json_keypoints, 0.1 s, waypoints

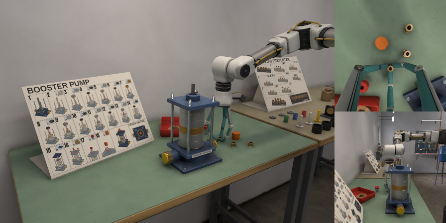R 532 9 13, 0 0 -100, -42 91 0, 13, tips 0 -13 198, 12 7 199, -11 7 199. Camera -149 811 458, 75 -58 -31, -61 -79 1
{"arm": {"points": [531.9, 8.8, 132.5, 538.9, -6.6, 12.6, 524.8, 23.8, 12.5], "thumb": [0.0, -12.8, 197.9], "index": [11.9, 6.6, 198.7], "middle": [-11.1, 6.7, 199.0]}}

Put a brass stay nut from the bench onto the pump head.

{"arm": {"points": [531.7, 9.1, 136.0, 535.7, -0.3, 16.0, 527.3, 17.9, 16.0], "thumb": [0.0, 1.0, 193.1], "index": [-7.9, -4.9, 190.3], "middle": [8.8, -5.4, 190.0]}}
